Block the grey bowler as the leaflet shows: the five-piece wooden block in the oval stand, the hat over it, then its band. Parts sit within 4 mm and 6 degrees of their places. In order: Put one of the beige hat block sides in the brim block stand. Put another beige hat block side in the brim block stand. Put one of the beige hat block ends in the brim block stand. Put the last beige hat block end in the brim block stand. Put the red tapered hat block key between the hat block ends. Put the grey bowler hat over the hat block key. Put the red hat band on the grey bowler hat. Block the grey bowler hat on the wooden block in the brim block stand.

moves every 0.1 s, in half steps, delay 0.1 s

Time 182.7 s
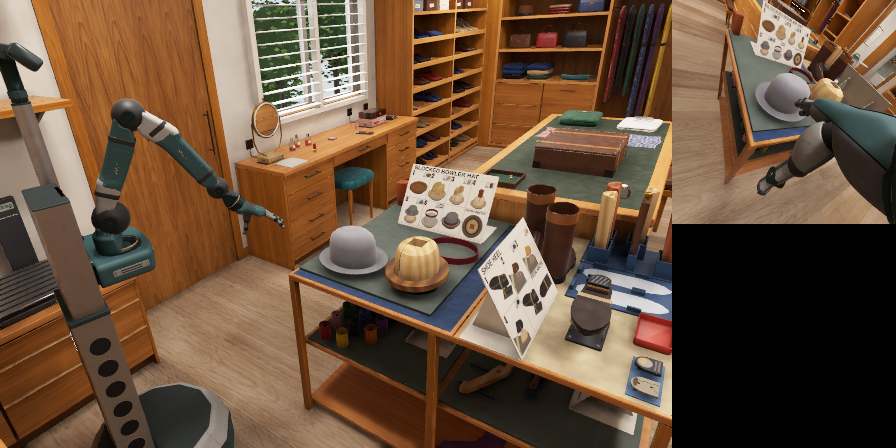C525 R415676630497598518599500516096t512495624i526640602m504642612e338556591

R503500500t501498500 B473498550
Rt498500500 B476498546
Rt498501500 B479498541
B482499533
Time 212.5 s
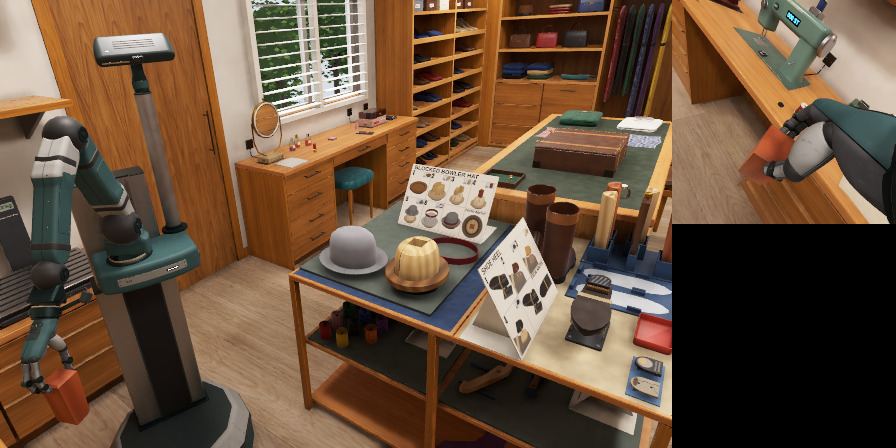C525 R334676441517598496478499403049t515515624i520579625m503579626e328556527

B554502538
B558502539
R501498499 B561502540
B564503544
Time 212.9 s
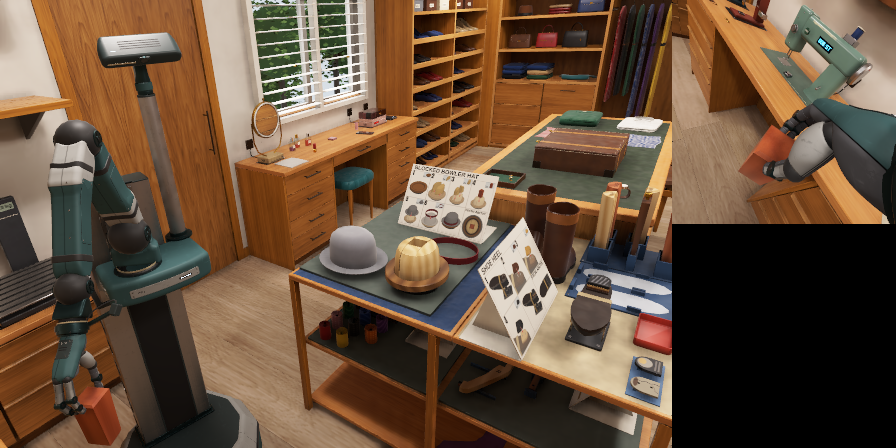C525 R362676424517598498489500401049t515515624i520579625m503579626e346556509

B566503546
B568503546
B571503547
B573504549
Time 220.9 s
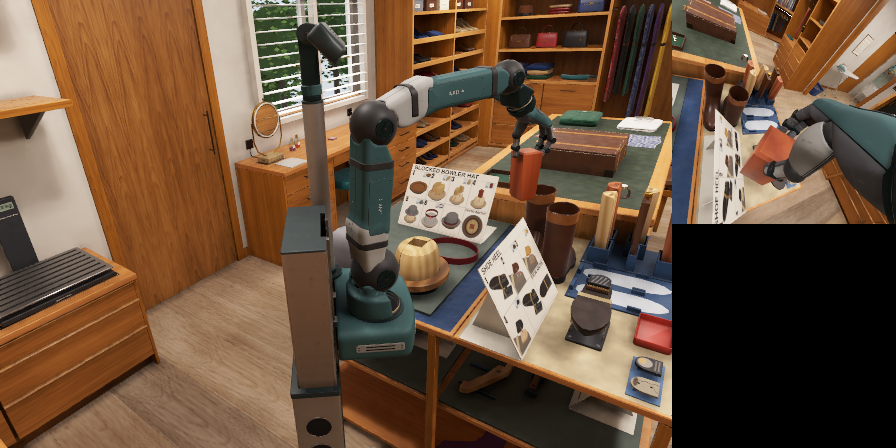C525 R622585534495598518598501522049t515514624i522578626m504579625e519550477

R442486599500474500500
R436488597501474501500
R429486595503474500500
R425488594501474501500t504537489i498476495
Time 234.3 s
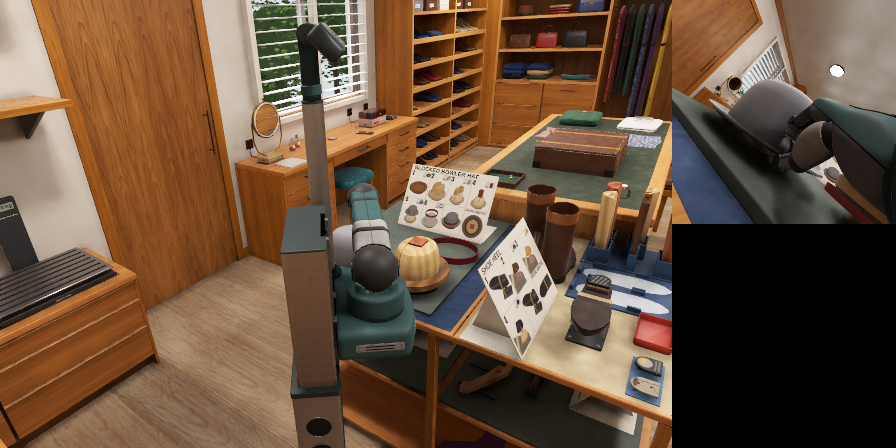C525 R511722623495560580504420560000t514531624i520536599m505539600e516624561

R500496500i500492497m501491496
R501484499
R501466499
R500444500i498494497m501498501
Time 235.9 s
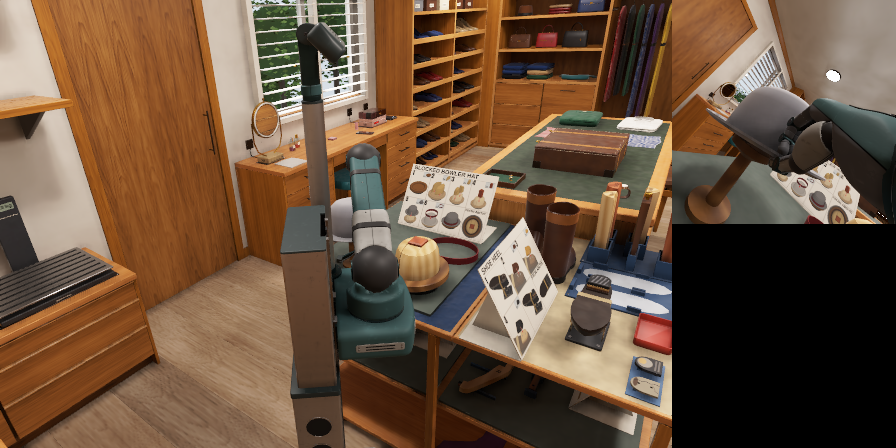C525 R511687623495560580504420560000t512527625i519533600m505536602e516591549

R499486499
R499470499
R500454497
R501446499
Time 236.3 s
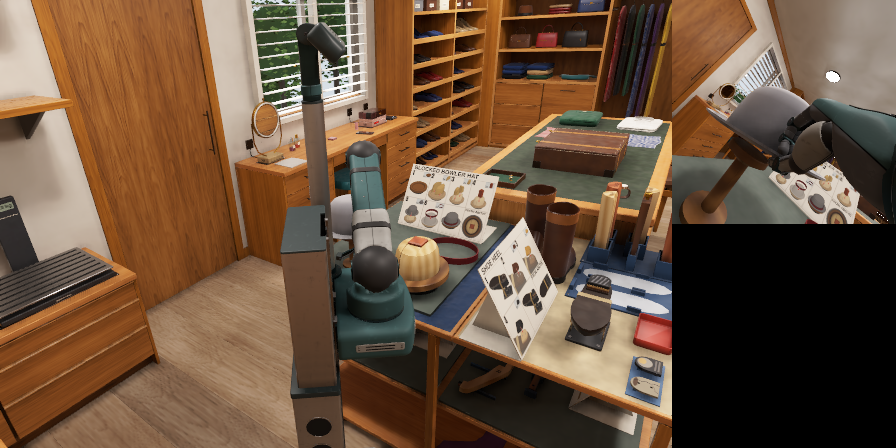C525 R511682623495560580504420560000t512527625i519533600m505536602e516588547

R506438506
R510436512501502501500
R518446525502504504500
R526462533503506506500
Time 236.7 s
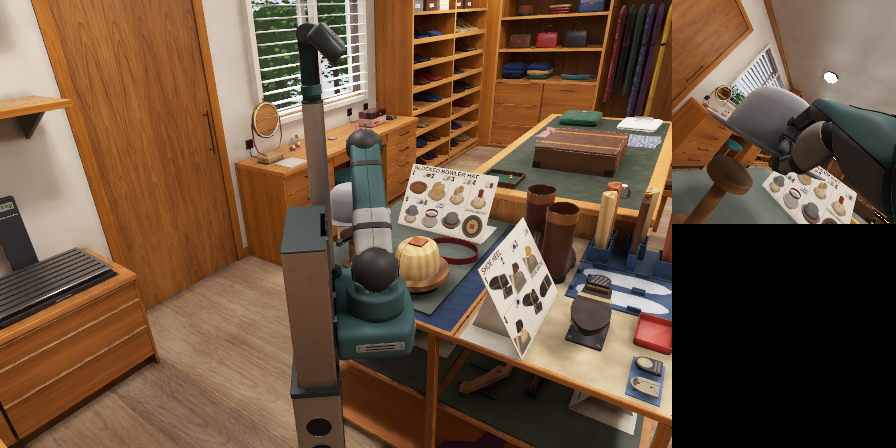C525 R512670625496559580505420560000t512527625i519533600m505536602e517578539

R525474532503506506500
R519482524
R510490510
R504496501
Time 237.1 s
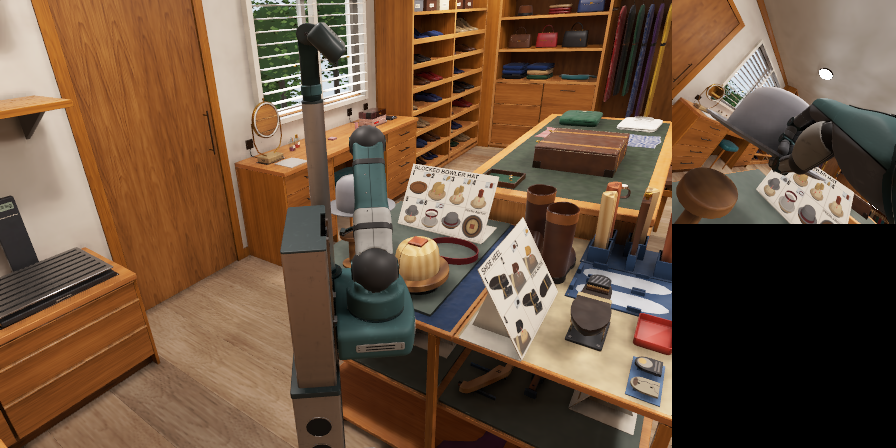C525 R517665631496559581509419559000t512527625i519533600m505536602e519576537

hold
hold
B500500499
R500500500501500501500 B497500496
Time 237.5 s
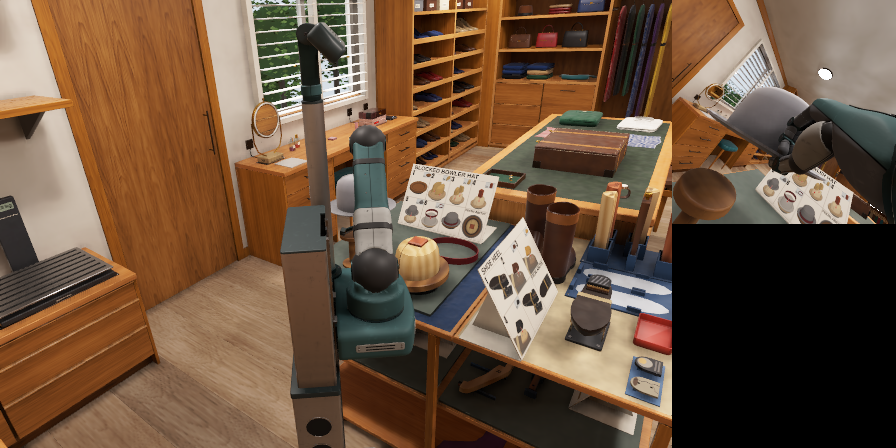C525 R517665631497559581509419559000t512527625i519533600m505536602e519575537

B492500490
B486500484
B479500480
R500498497 B473500474
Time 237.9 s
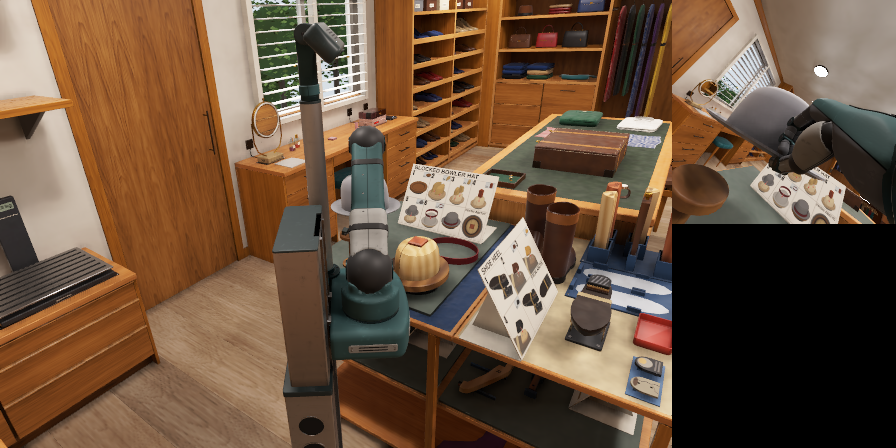C525 R521665630501558581513419558000t512527625i519533600m505536602e518576536

B467500469
B462501463
B456501456
R500498500 B452501450
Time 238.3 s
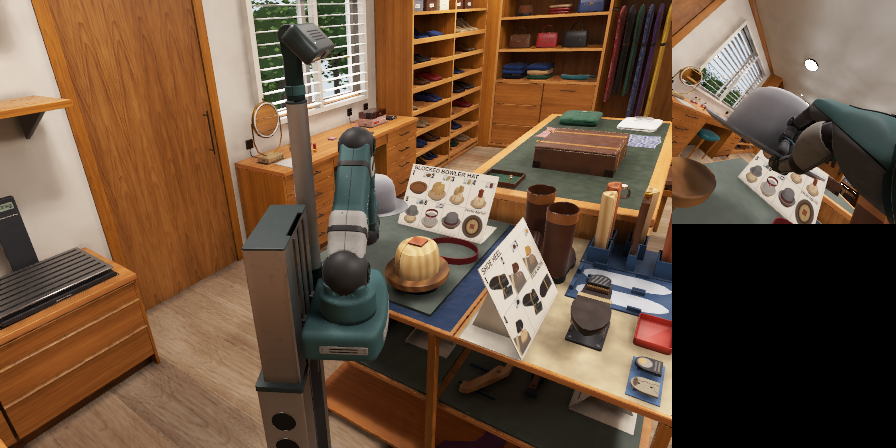C525 R525665626511558581520419556000t512527625i519533600m505536602e512576534

B447501443
R503500500 B443502436
R501500499 B440502430
B438503426
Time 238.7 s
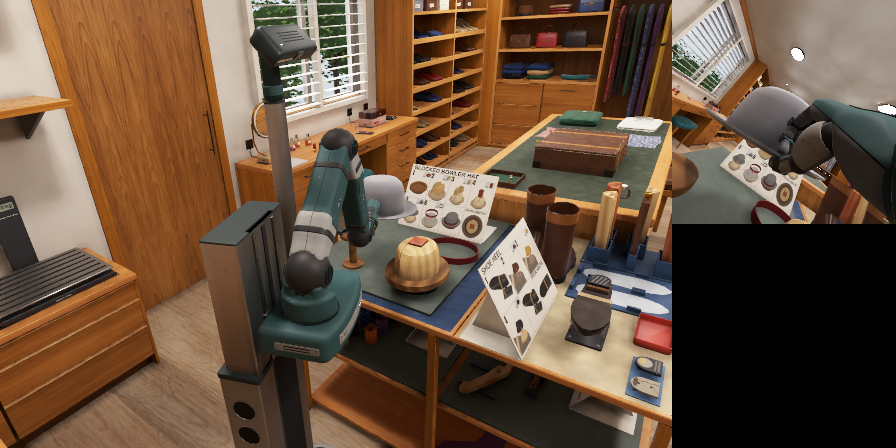C525 R529665622526558577530419551000t512526625i519533600m505536602e499576534

B435503421
B433504418
B431504415
R501500499 B430505415
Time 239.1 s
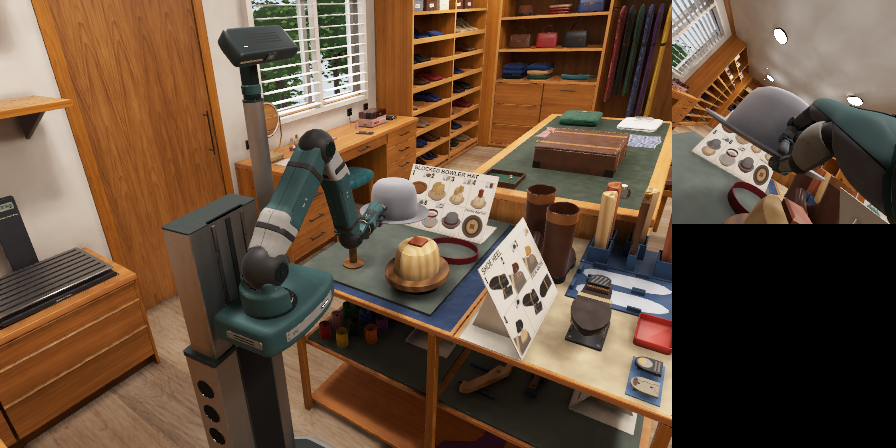C525 R534665613543558569541419543000t512526625i519533600m505536602e485576535

B429505414
B430505415
B432505416
B433505417
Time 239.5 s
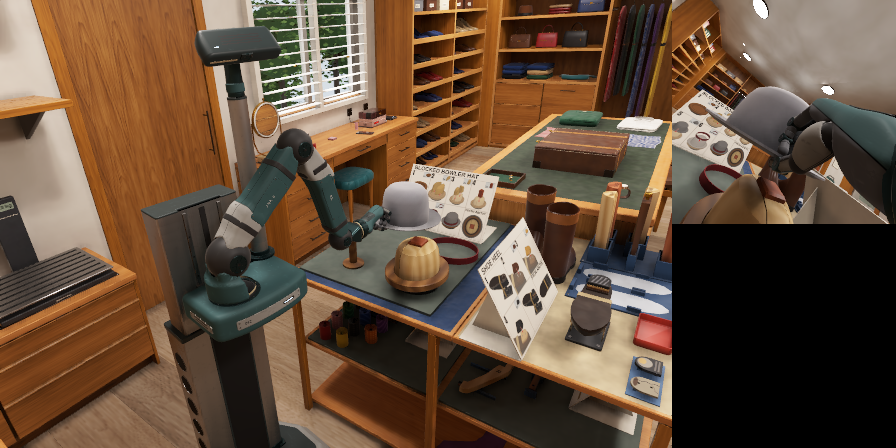C525 R538665604559558556550419531000t512526625i519533600m505536602e470576540

B434505421
B436505424
B440504428
B444504433
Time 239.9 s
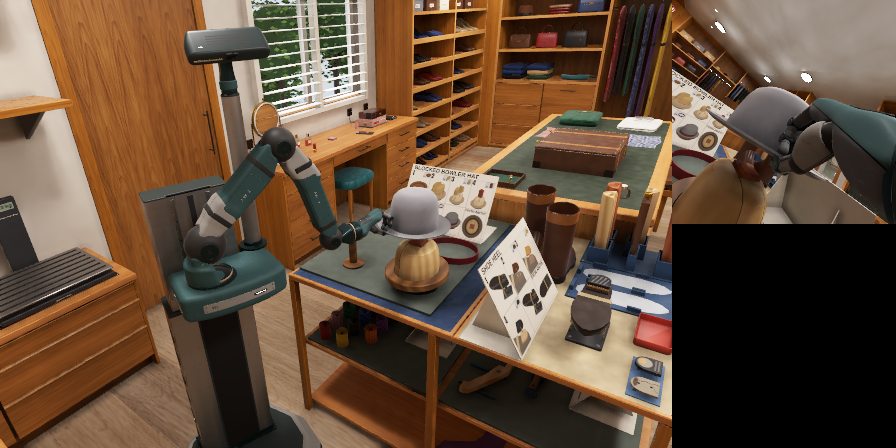C525 R539665594571558540556419518000t512526625i519533600m505536602e458576548

B448504437
R500498500 B452503442
B457503450
B462502456
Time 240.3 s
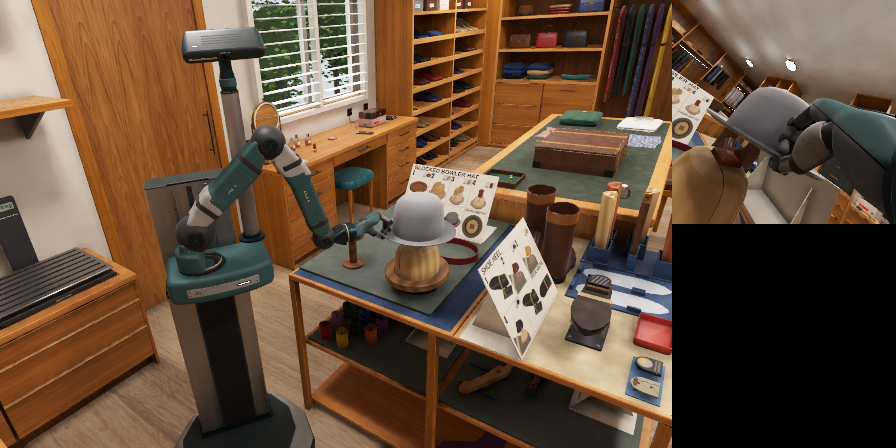C525 R538664586577558527559419507000t512526625i519533600m505536602e450576557

R501500499 B467502462
B473502469
R500500500 B480501477
B486501486
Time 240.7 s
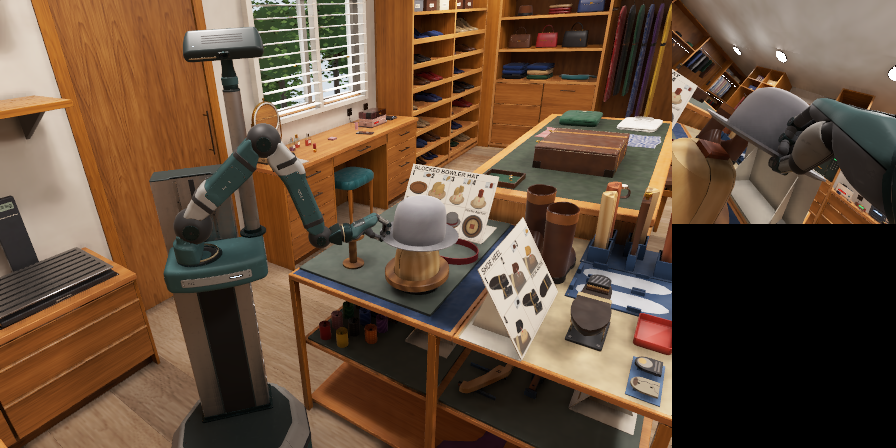C525 R537665582579558518559419501000t512526625i519533600m505536602e446576563

R500498500 B492501491
hold
hold
R499500499
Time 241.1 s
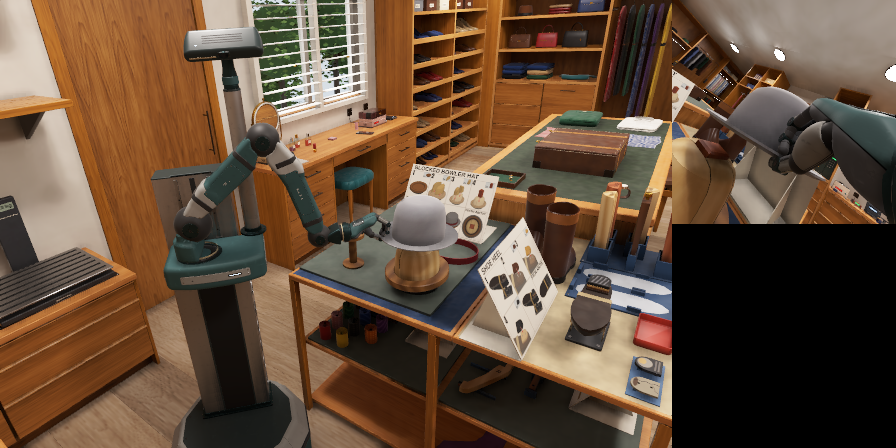C525 R537665582580558517559419500000t512526625i519533600m505536602e445576565

hold
hold
hold
hold
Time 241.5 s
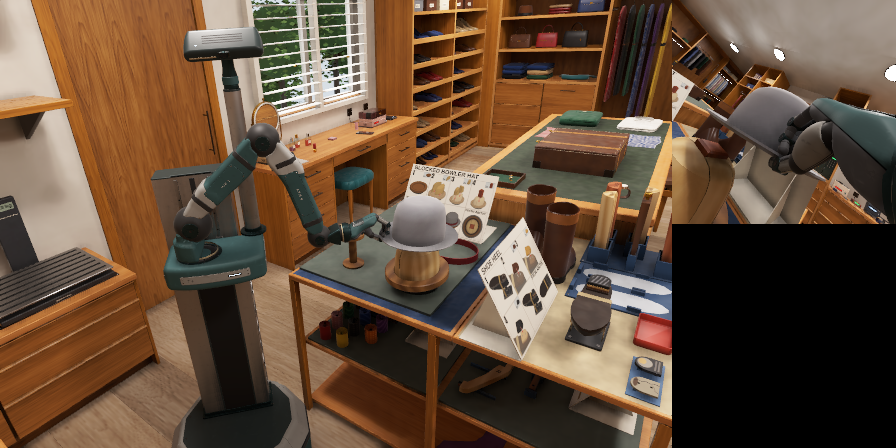C525 R537665582580558516559419500000t512526625i519533600m505536602e445576565

hold
hold
B497500501
B487500504
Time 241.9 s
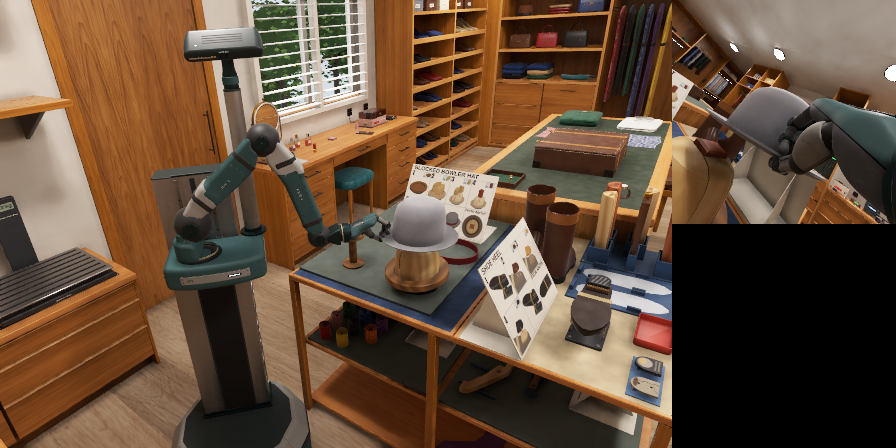C525 R537665581580558516559419499000t512526625i519533600m505536602e445576565

B473500509
B466499516
B469499518
B482499512
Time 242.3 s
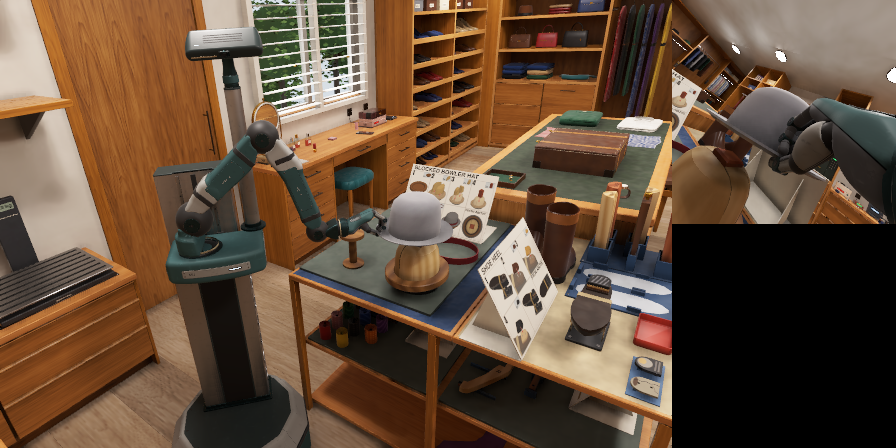C525 R534665595579558517559419500000t512526625i519533599m505536602e443576575

B488499505
B481499498
B468499494
B465499496
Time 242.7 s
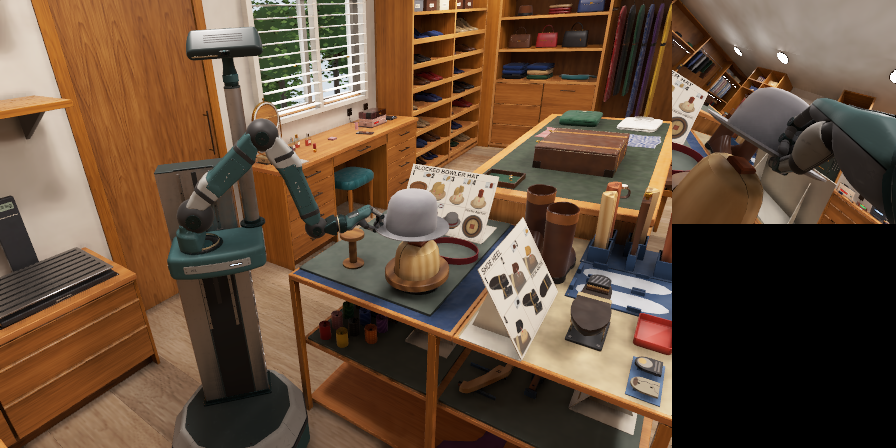C525 R533665600579558518559419500000t512526625i519533600m505536602e441576583

B474499497
B488499498
hold
hold
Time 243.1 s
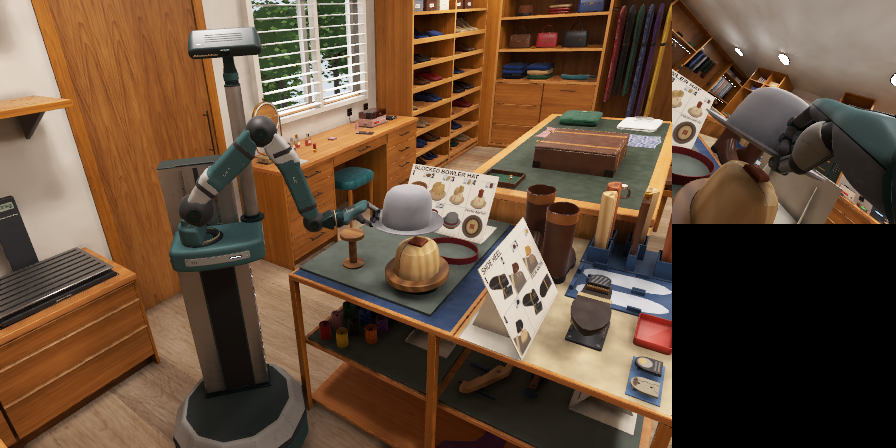C525 R531665611579558517559419500000t512526625i519533600m505536602e439576594

hold
hold
hold
hold
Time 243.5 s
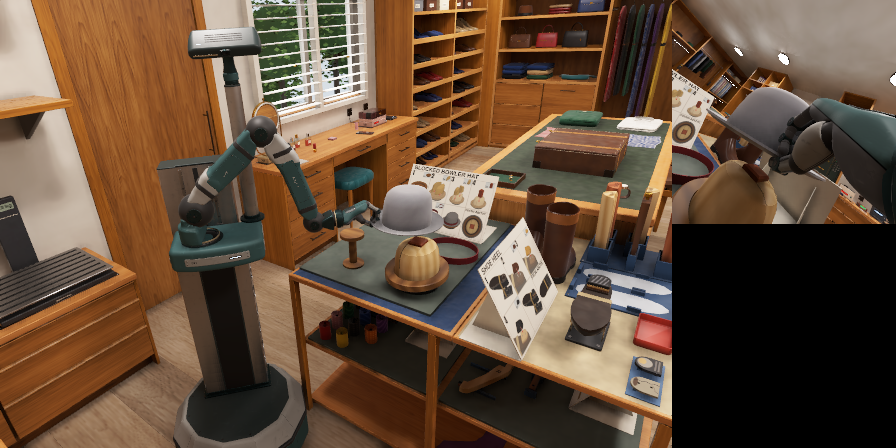C525 R531665611579558517559419500000t512526625i519533600m505536602e439576593

hold
R508510494501502499500 B500500500
R519520485503504497500
R529532478504504498500
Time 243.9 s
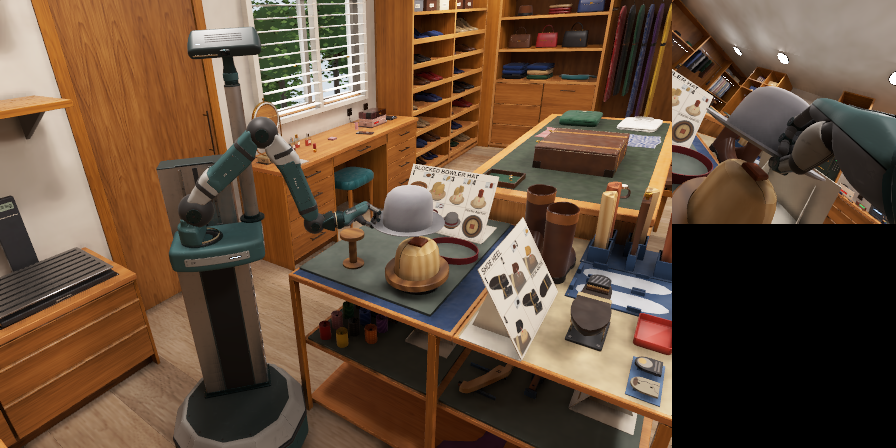C525 R532666609580558517559419499000t512526625i519533600m505536602e440576593

R532538475504506498500
R526532475504504498500
R519522482504504498500
R510512490
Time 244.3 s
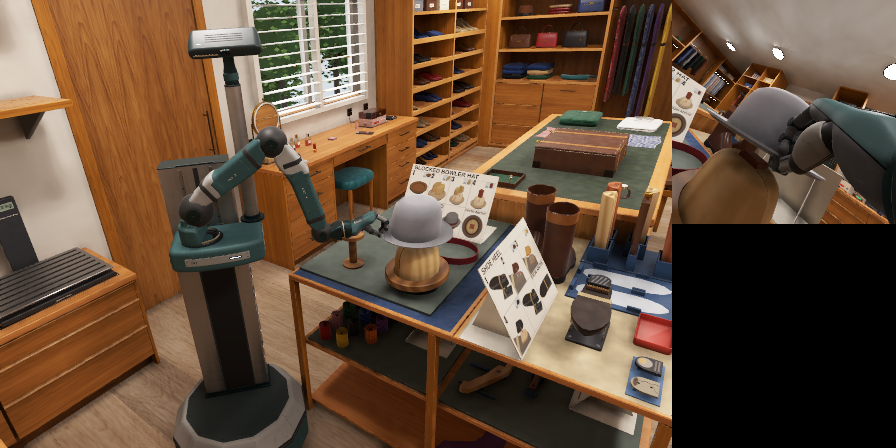C525 R539673605581557516558419495000t512526625i519533600m505536602e447584592

hold
hold
hold
R497514500500500497500
R497530500
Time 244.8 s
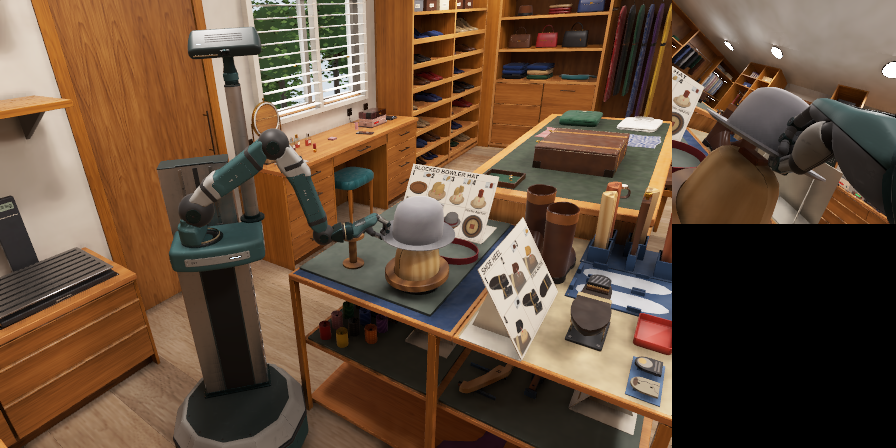C525 R539674604581557516558419494000t512526625i519533600m505536602e448586591

R500546500
R500556500
R497560500
R497560500
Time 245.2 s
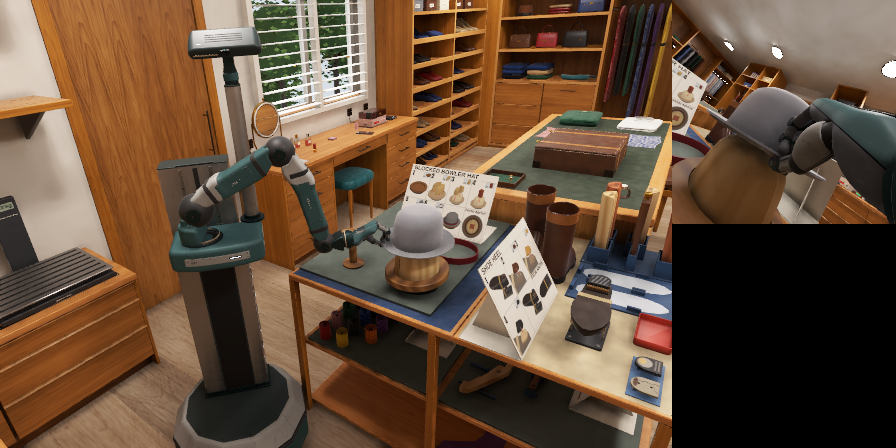C525 R539683604581556516558418494000t512526625i519533600m505536602e453593592

R500560500
R500558500
R499548499
R499536499
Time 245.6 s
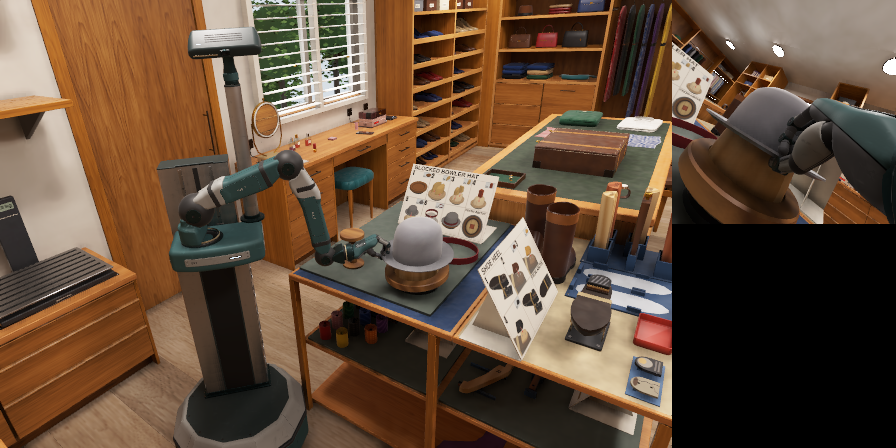C525 R539696604581556516557418494000t512526625i519533600m505536602e458605592

R500528500
R499526501
R500522500
R499520499
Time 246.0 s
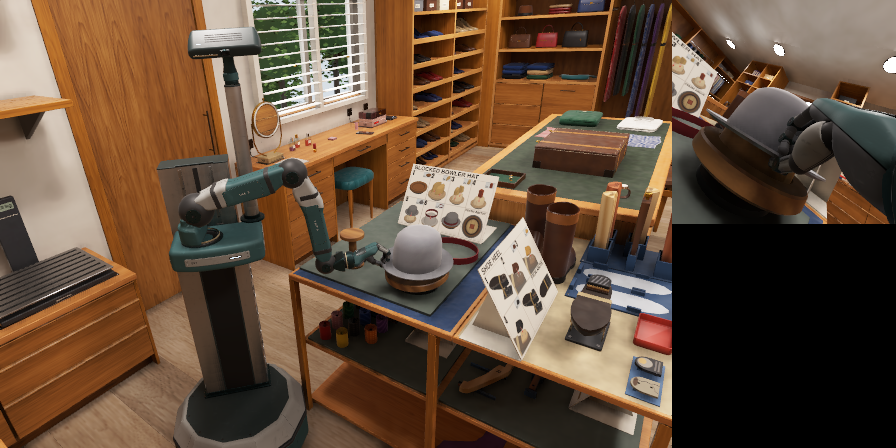C525 R539704604581556516557418494000t512526625i519533600m505536602e460611592

hold
hold
hold
R499500501
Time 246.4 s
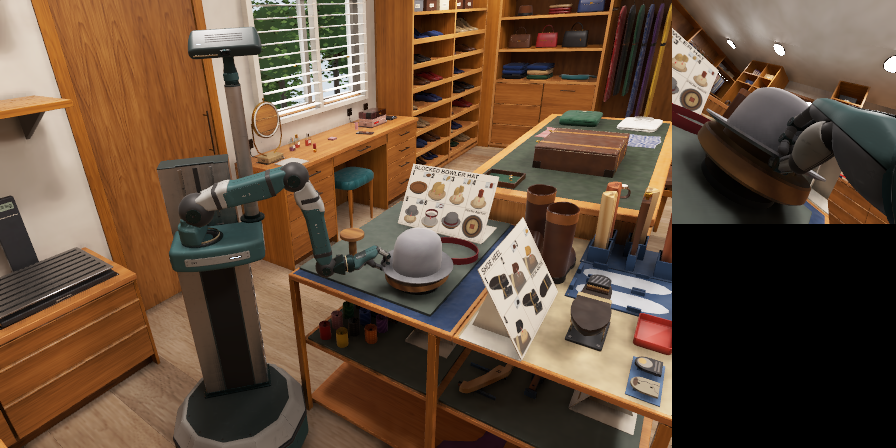C525 R539706604581556516558418494000t512526625i519533599m505536602e461614592

Rt504513497i500499498m500500498
Rt506491500i500499496m501500497
Ri501498494m501500495
Rt507492500i501497493m501500495
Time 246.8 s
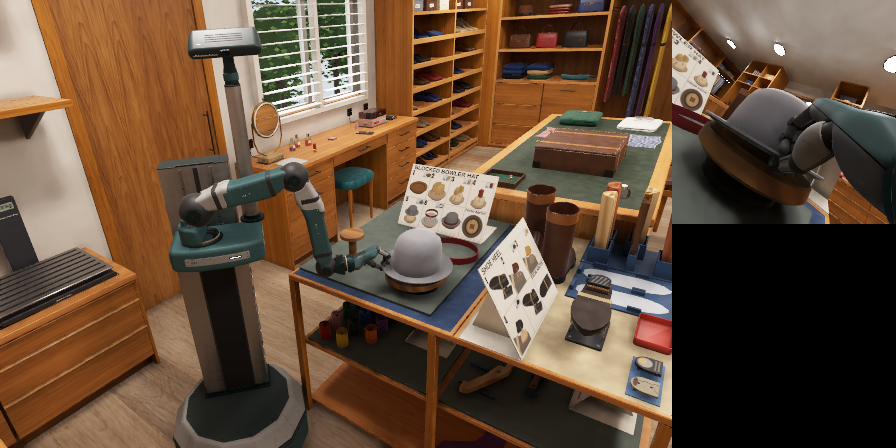C525 R539706604581556516557418494000t513525625i519533599m505536601e461614592

R499500499t507495500i500498498m500500499
Rt507495499i500500502m499500502
Rt507494499i499501504m499500503
Rt507494499m500500502
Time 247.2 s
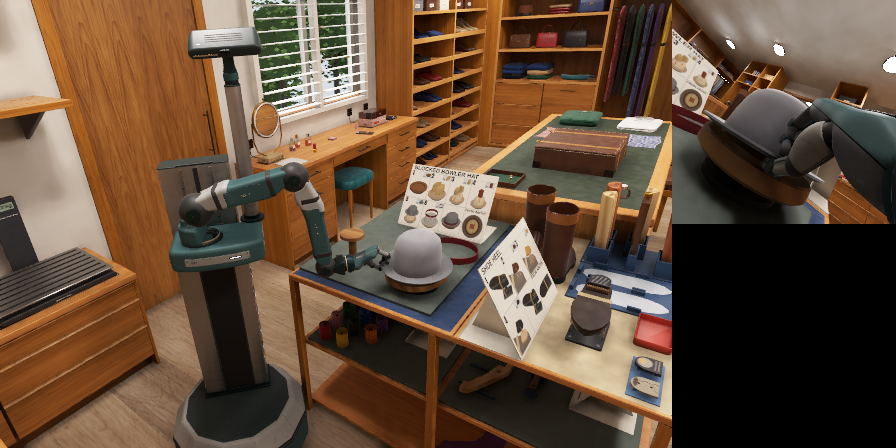C525 R539706604581556516557418494000t521518625i520530594m506536598e461614592

Rt506494499i500501502
Rt504494499
Rt501494500
Rt498496499
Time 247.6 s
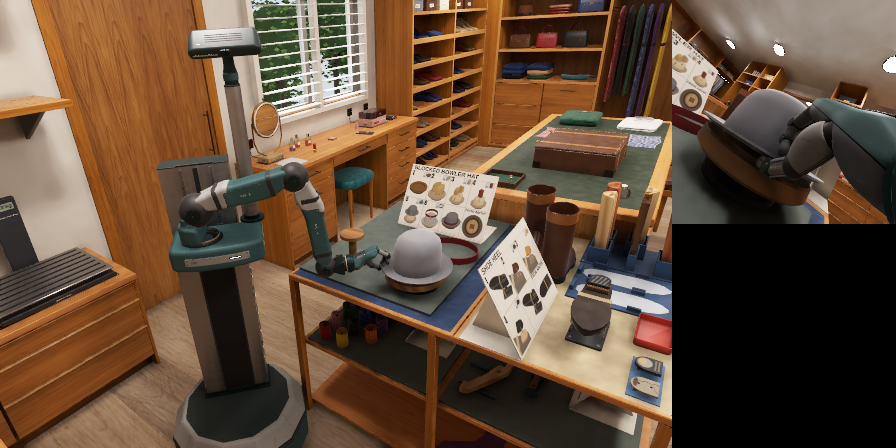C525 R539706604581556516557418494004t527515623i520532597m506536600e461614592

Rt495497499
Rt492498499
R489502497t490498500
R479500496t491499500
R470502497t495500499
R467502497t501501499
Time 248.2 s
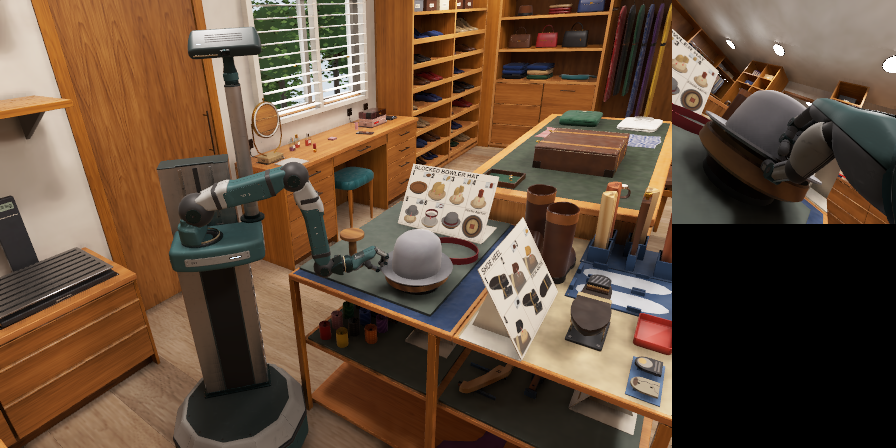C525 R537706604581556516557418494005t518514622i520532597m506536600e461614592

R470504497t507501499
R474504498
R483504498t500501500
Rt496501500
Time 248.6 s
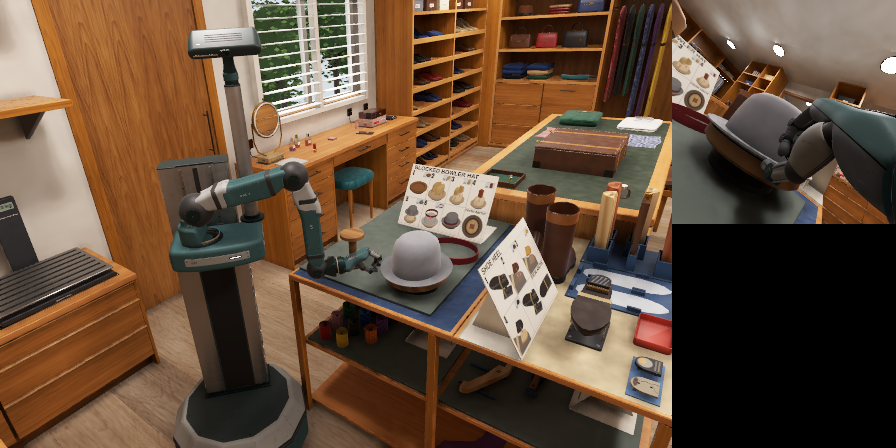C525 R531707603581556516557418494004t522515621i520532597m506536600e461614592

hold
R500500500499500501500
Rt499500500
hold
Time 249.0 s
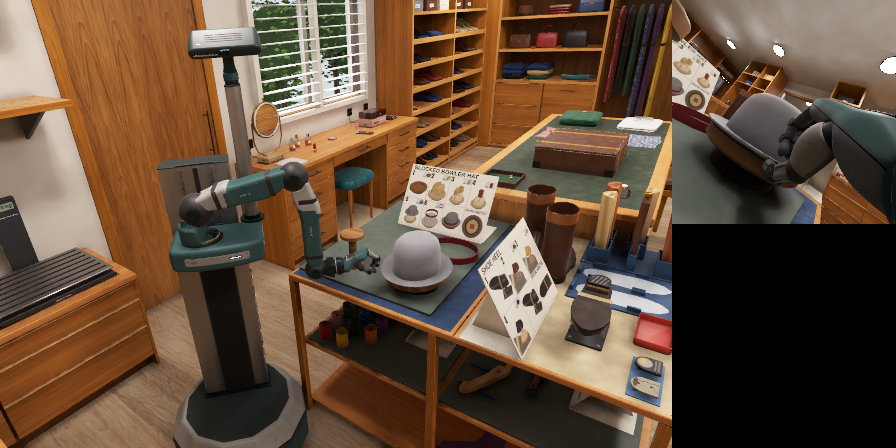C525 R530707603581556515558418494003t518516621i520532597m506536600e461613592

hold
hold
hold
R501500501
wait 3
R510496501
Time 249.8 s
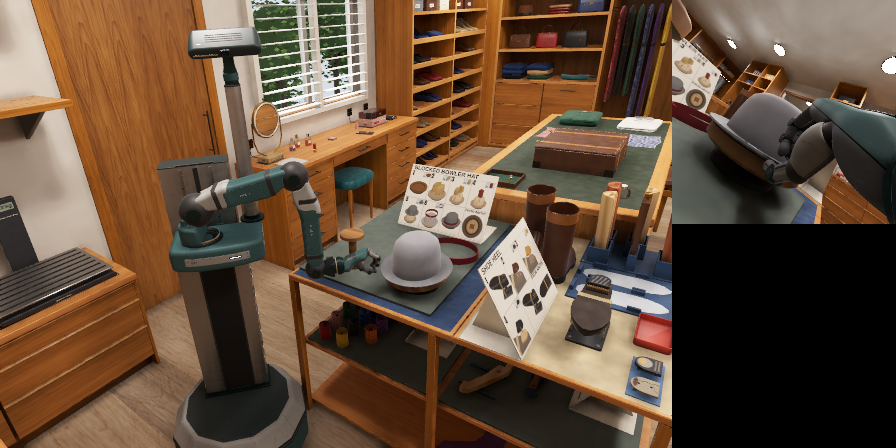C525 R530707603581556515558419494003t518516621i520532597m506536600e461613592

R520492502
R521494504
R514496502
R507500501
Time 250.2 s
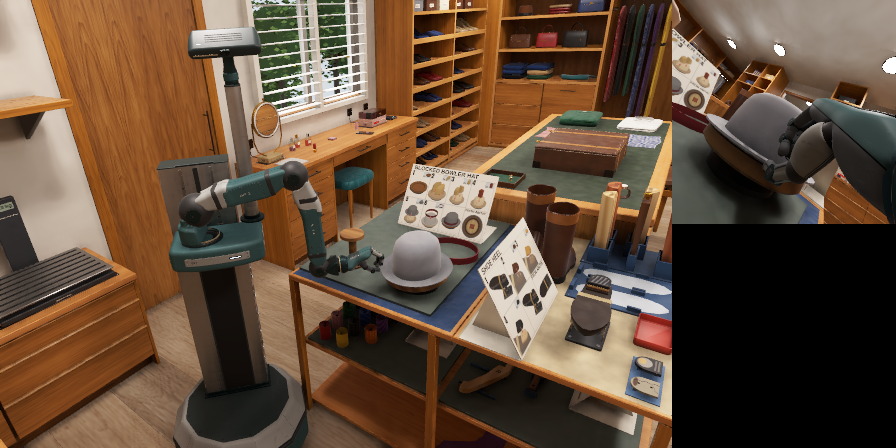C525 R534707604581556515558419494003t518515621i520532597m506536600e461613592

Rt503500500
R500500500
Rt502501500
hold
R494498497t498501499
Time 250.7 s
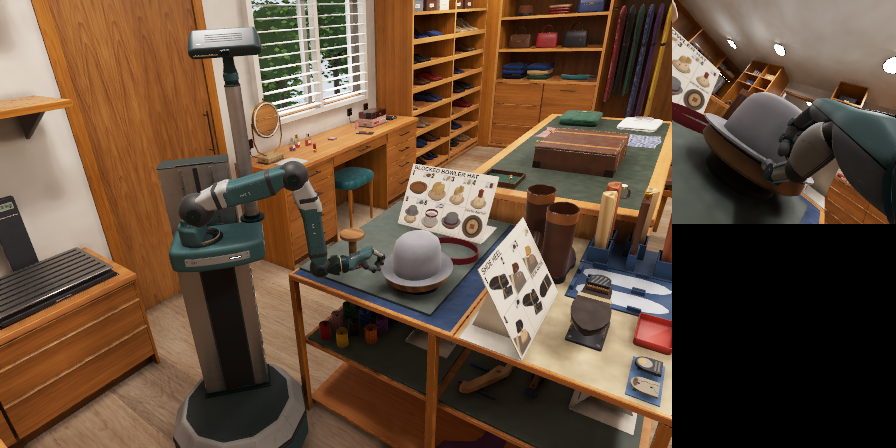C525 R534706604581556515558419494004t520515621i520532597m506536600e461613592

R479492496
R467478494
R464454494t499500500
R466440484509502505500
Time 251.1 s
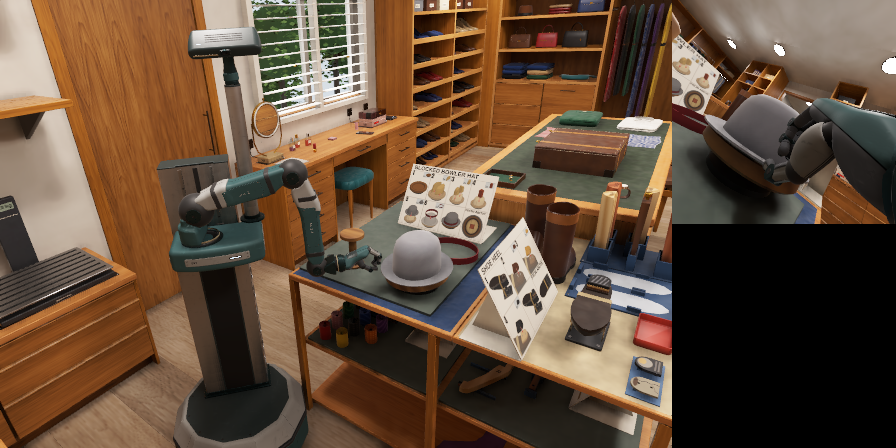C525 R530704603581556515558419494003t518516620i520532597m506536600e460610592

R462444464520508516500
R458456446530512526500
R454464438536516529500t499500500
R454468435538520530500
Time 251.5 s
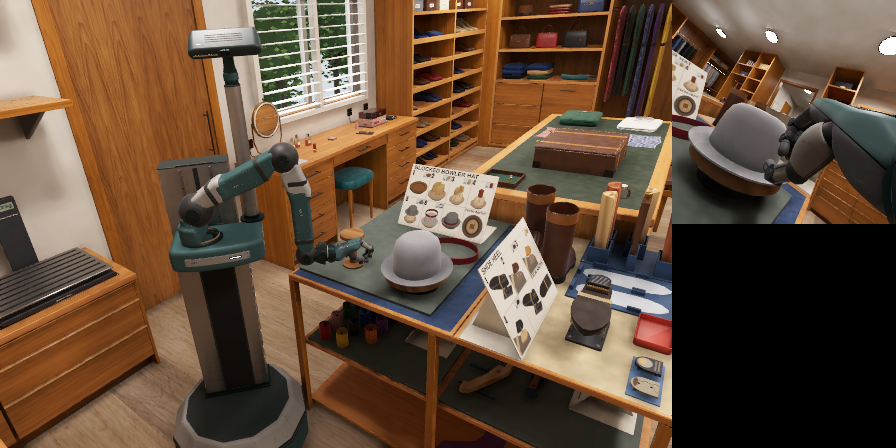C525 R522693596576563519565427481003t518516620i520532597m506536600e454594588

R456470436536522529500
R456470436535524527500
R454470435535526527500
R454470435536528526500
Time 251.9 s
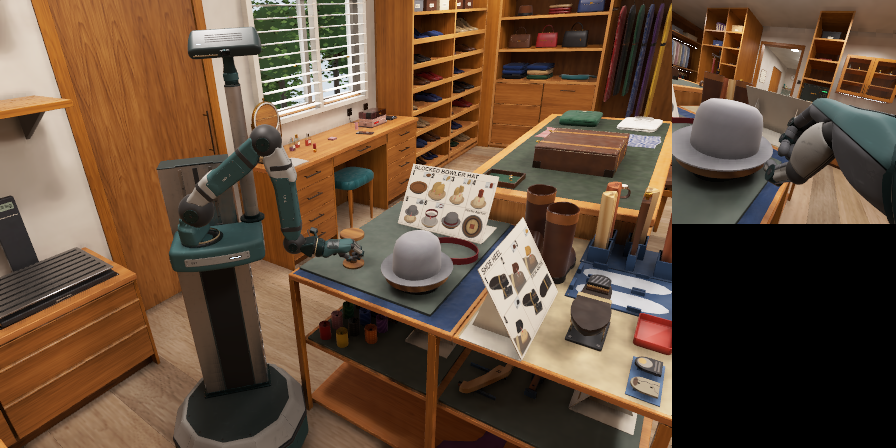C525 R512687584565571527573451453003t517516620i520532597m506536600e442578581

R454470435536530526500
R454470435535532525500
R453470433533534523500
R453470433533536523500
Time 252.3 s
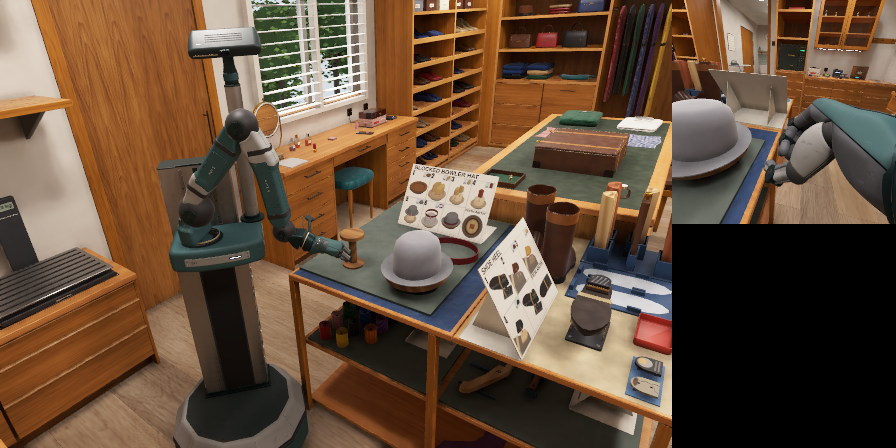C525 R501681571559574534566480428003t517516620i520532597m506536600e427565576

R453470433533536523500
R453470433532538522500
R453470433532540519500
R453470433532542519500
